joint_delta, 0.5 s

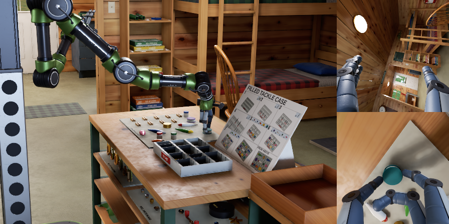R joints 10 39 48 34 -65 117, 725 -281 32, -1 -2 -100, -72 -69 2, 16, tips 0 -30 146, 12 29 147, -12 -22 97. L joints 48 -6 143 0 -70 0, 410 587 433, 64 71 29, 19 22 -96, 126, tips 0 75 145, 12 -74 147, -12 -74 147. Torso joints 685. Base. Camera -250 -2331 718, 35 90 -26, 93 -36 1

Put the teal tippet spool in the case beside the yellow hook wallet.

R500500500500500500484t500505499i500493499m500500500 Li500500500m500500500 B500500500
